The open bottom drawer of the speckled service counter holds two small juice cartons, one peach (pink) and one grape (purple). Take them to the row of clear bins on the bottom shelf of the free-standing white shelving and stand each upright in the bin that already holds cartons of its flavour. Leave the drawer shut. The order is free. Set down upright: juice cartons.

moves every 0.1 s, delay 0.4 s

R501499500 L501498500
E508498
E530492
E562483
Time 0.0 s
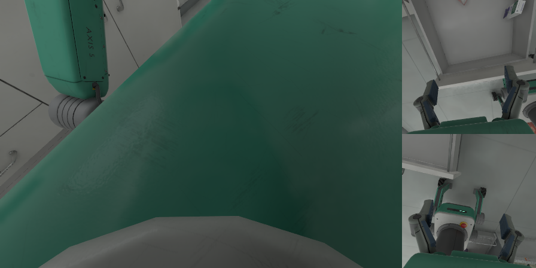C569 R449611285500600500553500585116e474498341 L357610218500600500553500585116e397482198 E442569

E597473
E626465
E645460
E653458
E648459
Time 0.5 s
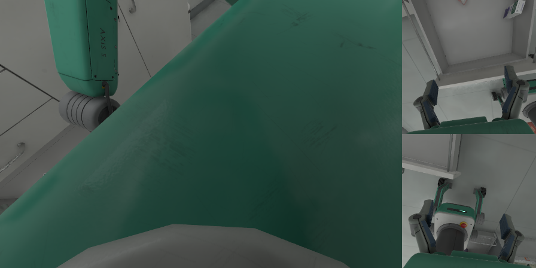C567 R456611292500600500564500577116e488498344 L356610238500600500565500576116e392483213 E450567

E631464
E603471
E567481
hold
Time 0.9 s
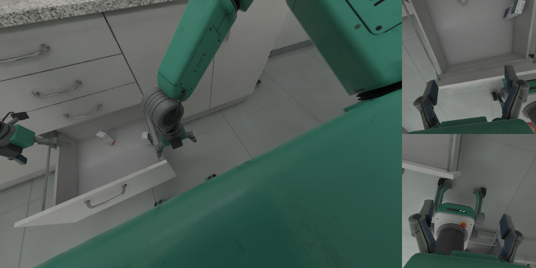C559 R488613306500600500594500535116e542500335 L374612308500600500594500535116e394485268 E479558

hold
hold
hold
hold
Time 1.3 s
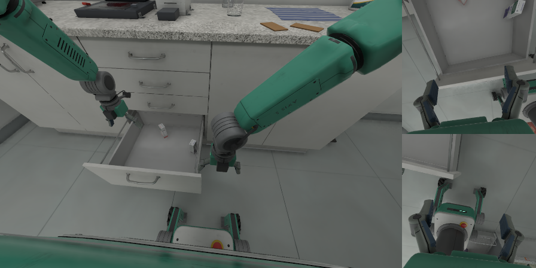C551 R524615303500600500599500486116e585502303 L425614359500600500599500486116e423487315 E508550

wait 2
R501502499e501505500 L501502499e500506502
R501509499e501512500 L501509499e500513502
R501518499e500520501 L500517499e500521502
R500523499e499525501 L500522500e500525503
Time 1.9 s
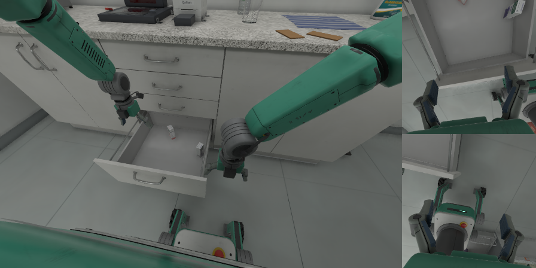C550 R526615302500600500599500483116e587502300 L429614362500600500598500483116e425487317 E510550

R500523499e499525501 L500523500e500526503
R500519499e501522500 L501519499e500523501
R501512499e502517499 L501511499e500517499
hold
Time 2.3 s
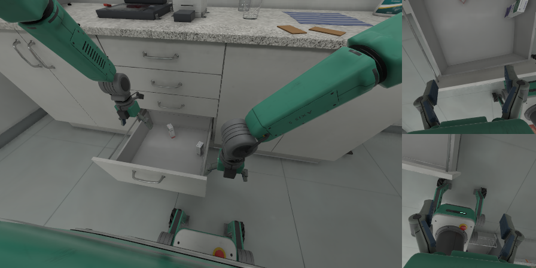C550 R526616302500600500599500483116e587501300 L429615362500600499598500483116e425486318 E510550

hold
R500498500
hold
L500499499
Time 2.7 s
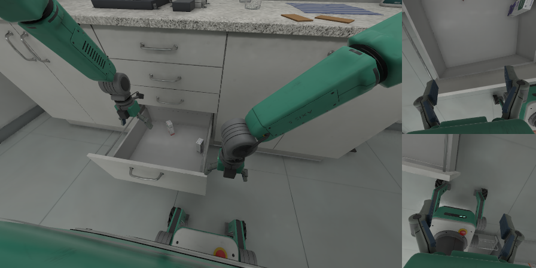C550 R526615302500600500599500483116e587502300 L429614362500600500598500483116e425487317 E510550

B501503499
B503514498
B507530495
B510544492
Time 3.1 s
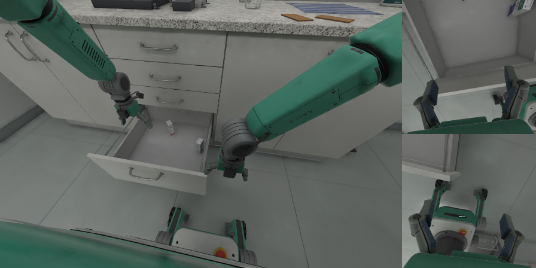C550 R526615302500600500599500483116e587502300 L429614362500600500598500483116e426487318 E510550

B512552491
B512553492
B511545493
B508531494
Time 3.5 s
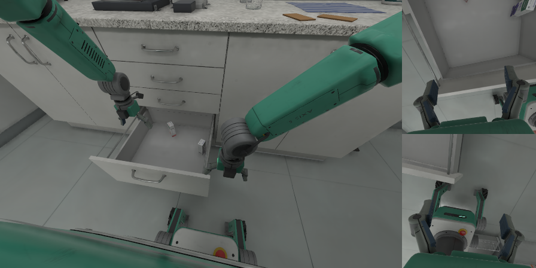C550 R524615302499600500599501483116e586502300 L427613362499600500598501483116e424487317 E510550

B504514497
B501503494
B498500485
B496503471
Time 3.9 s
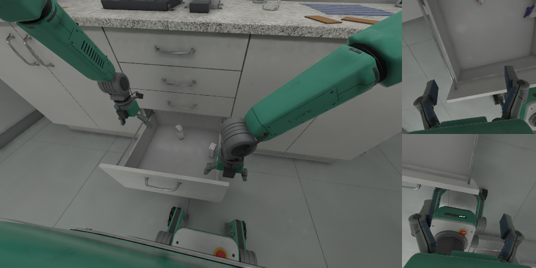C550 R526615302501600500599499483116e589502299 L429615362501600499598499483116e428487317 E510550

B495507458
B494509447
B493510437
B492511429
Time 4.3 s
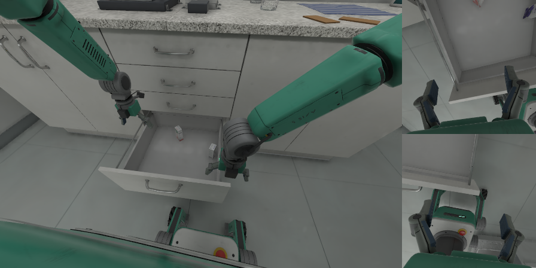C550 R527615302500600500599500483116e588502300 L429614361500600500598500483116e426486317 E510550

B492511423
B491510421
B491510421
R501499499 B492510423
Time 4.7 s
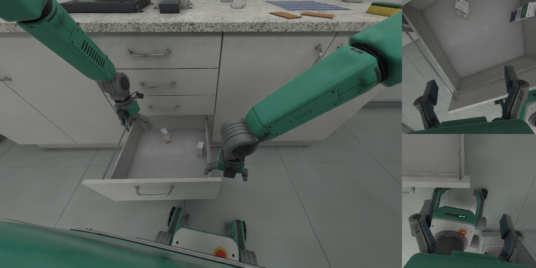C550 R526615302500600500599500483116e585502303 L429614362500600499598500483116e423487316 E510550

B493510428
B493509435
B493508443
B495506454
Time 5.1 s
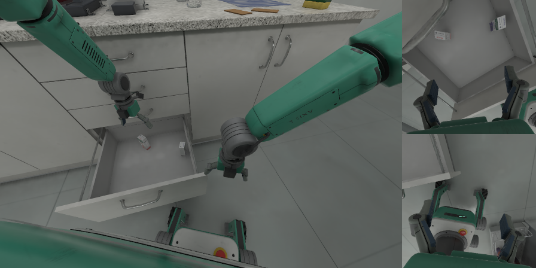C550 R526615302500600500599500483116e587502300 L429614362500600499598500483116e425487318 E510550

B496504467
B498502481
hold
hold
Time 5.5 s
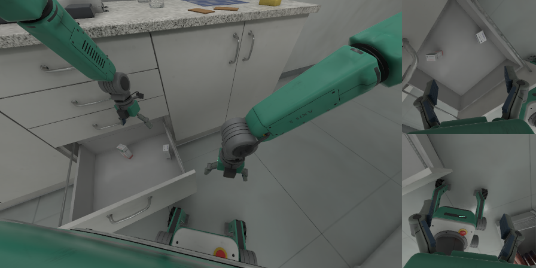C550 R526615302500600500599500483116e587502300 L429614362500600499598500483116e425487318 E510550

hold
hold
hold
R514500502504500499460 L501510500505506499460
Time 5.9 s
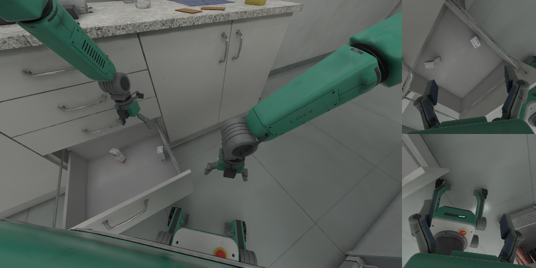C550 R526615302500600500599500483116e587502300 L429614362500600499598500483116e426487318 E510550

R527501505509500499460 L501522501509512497500
R533501506511500499460 L501529501511515496500
R533501506511500498500 L501528501512514496500
R533501506510500498460 L502527501512514495500
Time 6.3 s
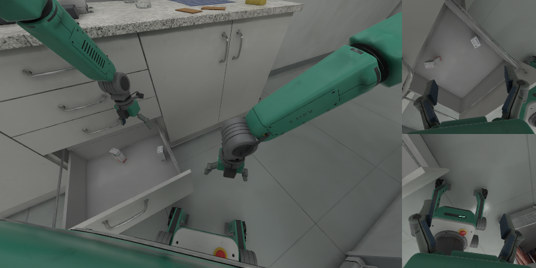C550 R526615302500600500599500483116e587502300 L429614362500600500598500482116e425487318 E510550

R533501506510500498476 L502527501512515495500
R533501506511500498500 L501527501512515494500
R533501506511500498500 L502527500511515494500
R534501506511500498500e527509494 L501527501510514493500
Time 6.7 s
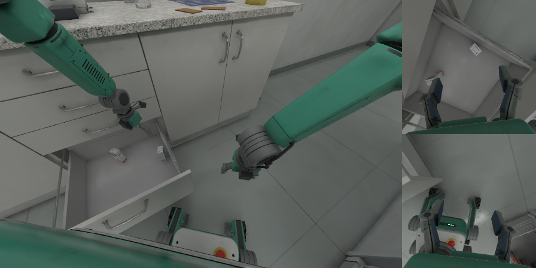C550 R541616305502599517599500483077e593497297 L429628363509598517592499460078e417496322 E510550

R533501506511500498500e528511494 L502528501510514493500
R533501506511500498500e528511493 L501528501510514492500
R532501506511500498500e528511492 L502527500509515491500
R531501505510500498500 L502524500508513491500
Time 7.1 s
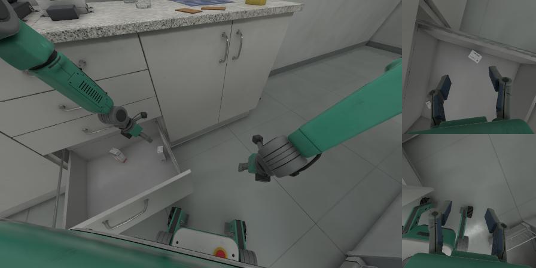C550 R555617308505595532599501483068e604498294 L430640363522594528581499441076e403509323 E510550

R528501505509500498500 L502522500507512492500
R525500505508500498500 L504519500506511492500
R522501504507501498500 L499517500506509493500
R519500503506501499500 L497514501505508495500
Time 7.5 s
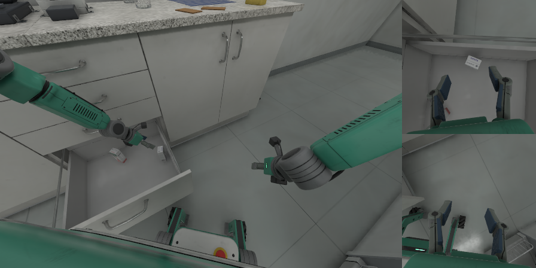C550 R568618311507589546599501484068e616502290 L431652364539586533567498426076e383530317 E510550

R519500503506500499500 L497513501504508495500
R523500504507500498500 L500516501505510493500
R526501504509500498500 L499521499506511492500
R521501503507500499500 L500516499505509493500
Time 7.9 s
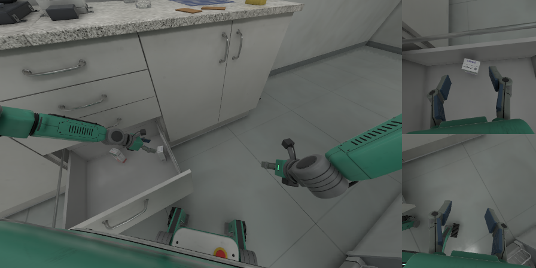C550 R577618313509584554599500483068e623505287 L432661364551579533556499417076e368554302 E510550

Re511507494 L502506499
hold
L501498500
hold
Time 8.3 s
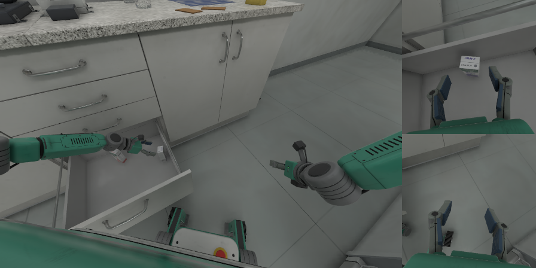C550 R586619315510577562599500483068e631509283 L431669364563572530543500410076e367573292 E510550

hold
R501498499 L502497499
L502496499
R501498499 L502496499
